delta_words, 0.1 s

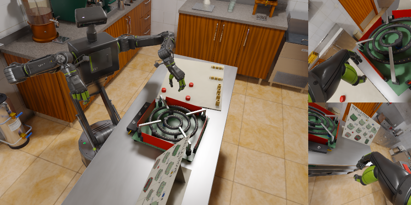R -335 781 914, 0 100 0, 63 0 -78, 24, tips 15 28 125, 23 66 125, 6 66 125, -10 40 66, -22 39 59. L 161 879 1167, 4 100 -1, -78 4 62, 46, tips 15 -16 124, 24 -77 125, 6 -77 126, -10 -40 66, -21 -39 60. Base. Camera 1948, 2 65 76, 100 -3 0

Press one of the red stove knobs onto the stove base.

R right 0 tipaway 0 open 1t499500500i500500500m500500500r500500500l500500500 L right 46 down 10 away 36 cw 3 tipleft 1 close 1t500500500i500500500m500500500r500500500l500500500 B500500500
